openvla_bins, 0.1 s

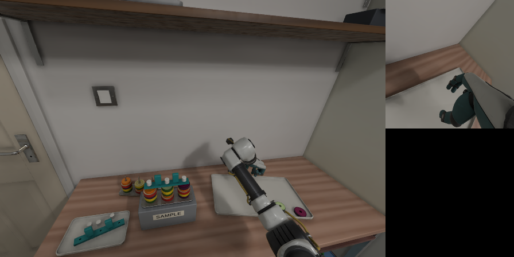R 278 229 745, -5 90 44, 88 -17 44, 52, tips 15 13 124, 24 80 125, 6 80 125, -10 40 66, -21 39 59. Base. Camera 622, 4 -89 -44

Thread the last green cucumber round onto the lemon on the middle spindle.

145 135 131 127 139 133 137 128 128 128 128 128 128 128 128 128 128 128 128 128 128 128 128 128 128
